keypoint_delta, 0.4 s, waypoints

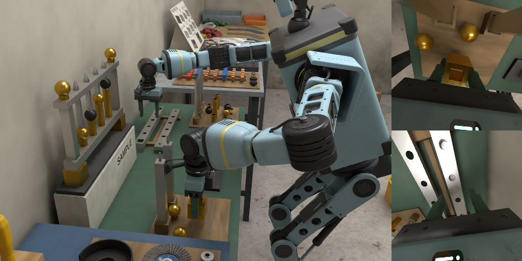R -199 645 1490, 0 100 1, -99 0 14, 58. L 6 660 857, -1 100 0, 19 0 98, 48. Base. Camera 718, 0 44 90, 100 0 0

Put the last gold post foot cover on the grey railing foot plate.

R500500500 L528477647496500492503500511 B500500500
